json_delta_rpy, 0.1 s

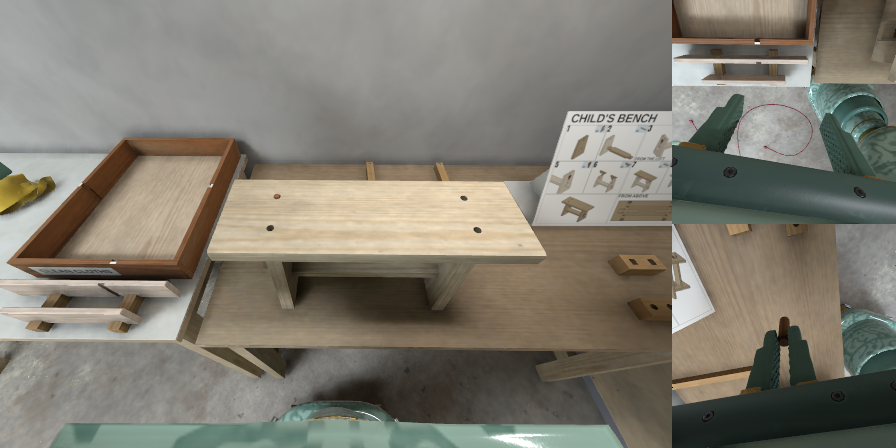R 394 -586 1034, 2 0 -100, -100 1 -2, 10. L 368 404 1161, 1 0 -100, -22 -97 0, 77. Base. Head 0 52. Camera 156 0 1328, 61 0 -79, 0 -100 0

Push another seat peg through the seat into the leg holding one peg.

{"right": {"position": {"x": 3.5, "y": 22.2, "z": 7.7}, "grip": 0.00}}
